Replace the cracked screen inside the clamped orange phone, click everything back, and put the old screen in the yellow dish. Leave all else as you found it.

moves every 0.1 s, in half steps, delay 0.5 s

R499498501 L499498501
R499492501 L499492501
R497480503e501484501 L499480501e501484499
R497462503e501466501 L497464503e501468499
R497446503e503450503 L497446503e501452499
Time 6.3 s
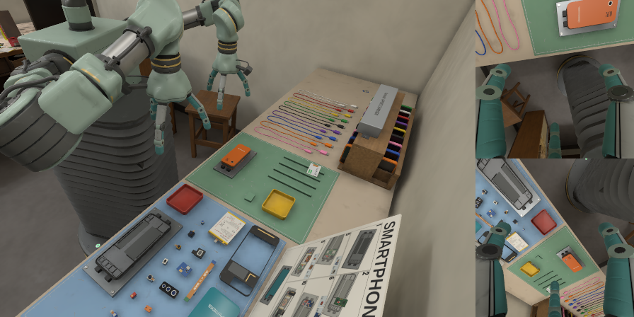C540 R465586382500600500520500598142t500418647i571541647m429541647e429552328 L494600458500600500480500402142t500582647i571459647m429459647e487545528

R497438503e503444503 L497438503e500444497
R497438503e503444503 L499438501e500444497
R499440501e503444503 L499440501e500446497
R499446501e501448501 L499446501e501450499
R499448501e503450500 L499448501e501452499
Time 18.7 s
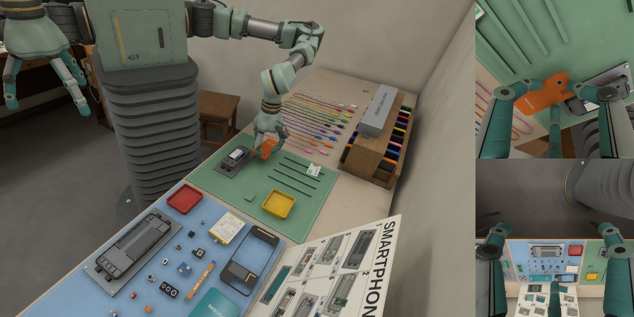C540 R411563373500600500589500545142t500418647i571541647m429541647e345529368 L530630422499600500445500417047t500530646i528486647m472484647e561555483

Lt500505500i501497499m499498499
Lt500508501i505495500m495496500
Lt500508501i506495501
Lm496497500
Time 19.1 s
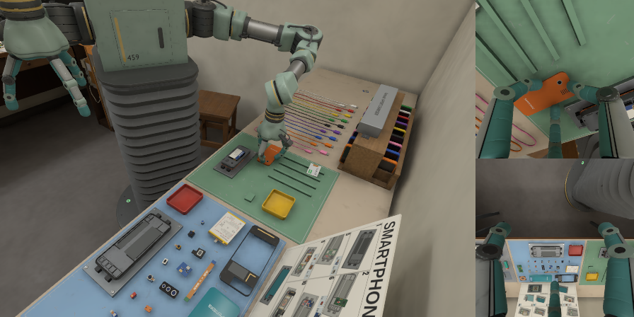C540 R411563373500600500589500545142t500418647i571541647m429541647e345529368 L533637423500600501445501417047t500530646i528486647m472484647e561559485

Li502499500m498499500
hold
hold
hold
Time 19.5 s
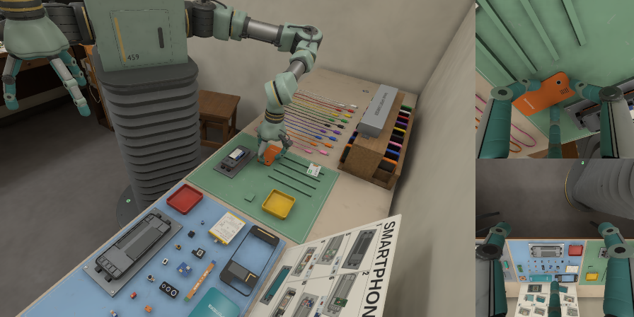C540 R411563373500600500589500545142t500418647i571541647m429541647e345529368 L533637423500600501445501417055t500536647i531482646m469482646e561559485

L499490501
L499482501
L499468501
L493458501t500504500i503498500m496498500
L468454492499500501500
L438458482i503498500
L410470470496500501500
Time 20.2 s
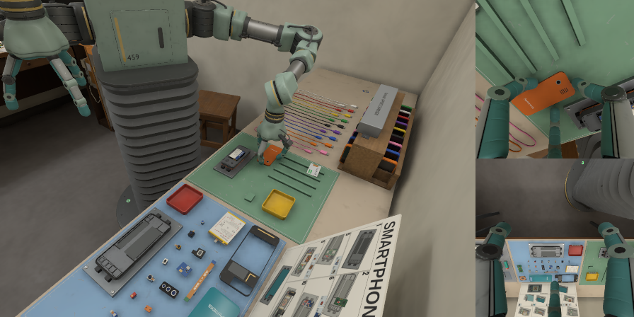C540 R411563373500600500589500545142t500418647i571541647m429541647e345529368 L533636423500600501445501417062t500539647i534481647m467481646e561559485

L396482467496500501500
L392488465
L397492468497500503500
L417494474497500503500
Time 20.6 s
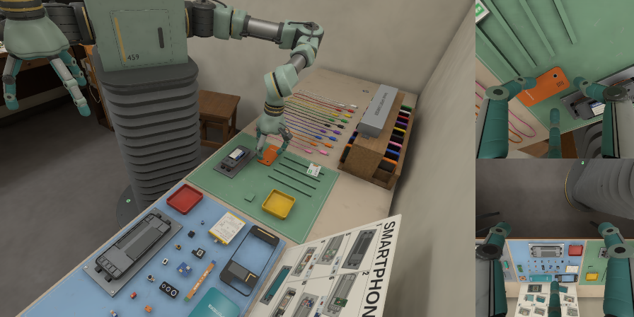C540 R411563373500600500589500545142t500418647i571541647m429541647e345529368 L530630422500600500445500417068t500542647i536479647m464479646e561556485

L438494482
L465494489
hold
hold
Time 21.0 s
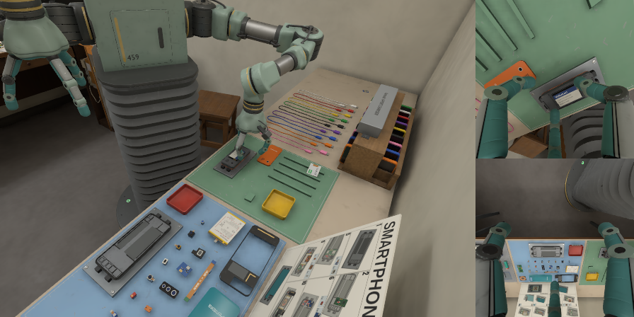C540 R411563373500600500589500545142t500418647i571541647m429541647e345529368 L513627416499600498445498417070t500543647i537479647m463479646e558557473

L500498503
hold
L500500503
L500512503
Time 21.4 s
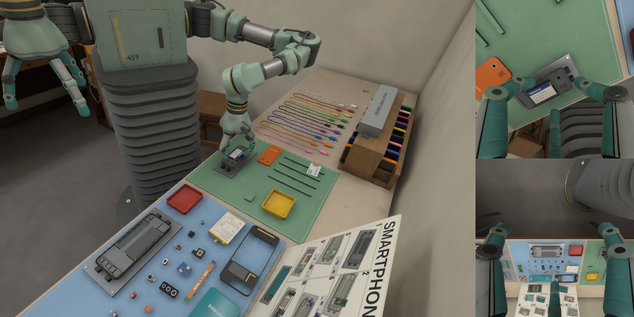C540 R410563373500600500589500545142t500418647i571541647m429541647e345529368 L503626413498600497445496417070t500543647i537479647m463479646e554558464

L501524501
L500532500
L499532501
L499526501
L500520503
hold
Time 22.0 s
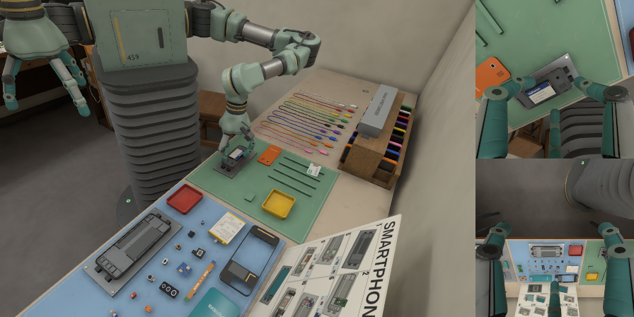C540 R411563373500600500589500545142t500418647i571541647m429541647e345529368 L502627413498600497445496417070t500543647i537479647m463479646e554559463

hold
hold
Lt500496500i496502500m504502500
L499498501t500488500i490506500m510506500
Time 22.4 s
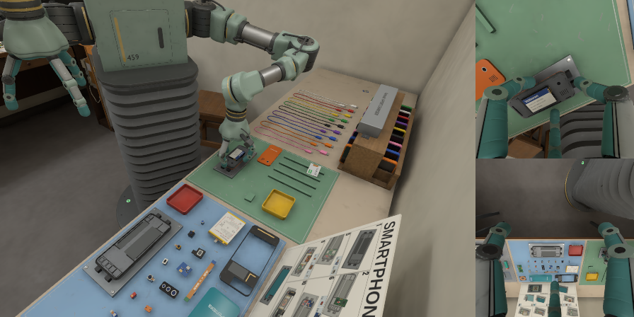C540 R411563373500600500589500545142t500418647i571541647m429541647e345529368 L502632413498600497445496417070t500543647i537479647m463479646e553562463

Lt500488500i490506500m510506500
Lt500497499i496502499m504502499
Lt500491497i488507496m513507496
Lt500483494i479512491m522513491
L500498503t500480493i475514489m525514489
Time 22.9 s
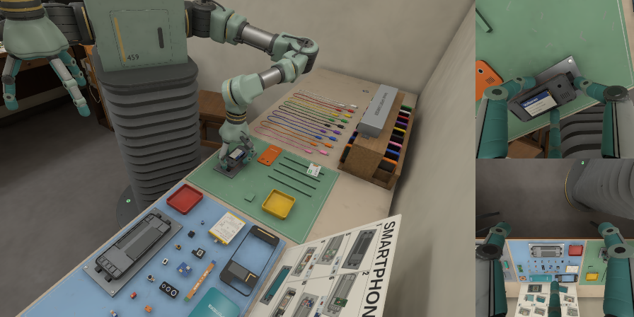C540 R411563373500600500589500545142t500418647i571541647m429541647e345529368 L503634413498600497445496417068t500542647i536479647m463479646e553563463

hold
Lt500481493
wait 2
L500492503
L500488503
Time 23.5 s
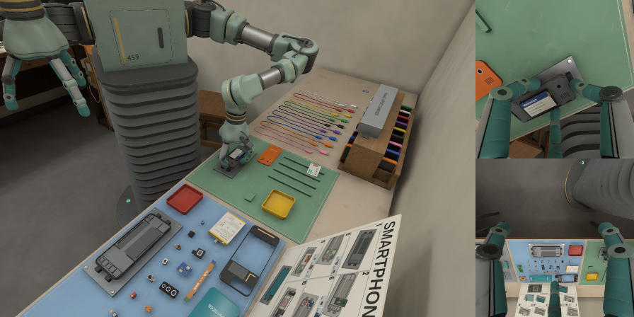C540 R410563373500600500589500545142t500418647i571541647m429541647e345529368 L502634413498600497445496417054t500535646i530483646m469483646e553563463

L500484503
L500480503
L500476503
L500484503
L499490501
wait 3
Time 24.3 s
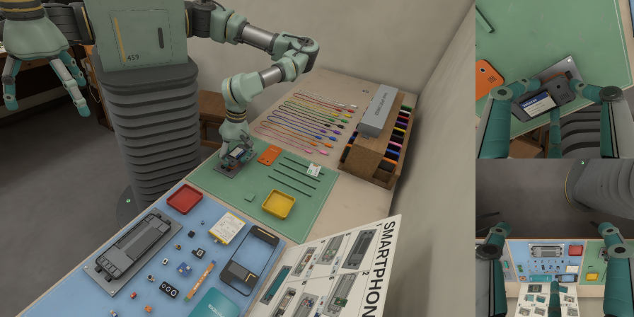C540 R411563373500600500589500545142t500418647i571541647m429541647e345529368 L503632413498600497445496417053t500534646i530483646m469483646e553562463

hold
L514498497t500485495i479510492m521511492
L533498491t500487496i481508493m519510493
L561498480t500488496i483507494m517509494
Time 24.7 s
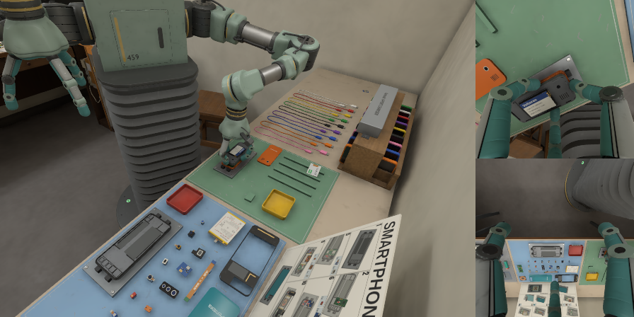C540 R411563373500600500589500545142t500418647i571541647m429541647e345529368 L503631413498600497445496417053t500534646i530483646m469483646e553561463

L581498472t500489497i485507495m516508495
L597498465t500490497m515507495
L604498464t500491498i486507496
L608500462i487506496
L608502462t500492498m514507496
